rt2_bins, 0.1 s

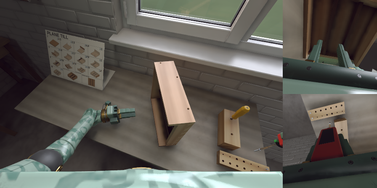R 224 -469 301, 0 -1 -100, 33 94 -1, 42. L 412 43 102, 12 -99 1, -1 1 100, 38. Base. Head 0 55. Camera 108 -1 703, 57 0 -82, 0 -100 0

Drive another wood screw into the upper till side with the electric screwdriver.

0 139 142 142 128 128 128 181 128 128 128 128 128 128 166 128 128 128 128 128
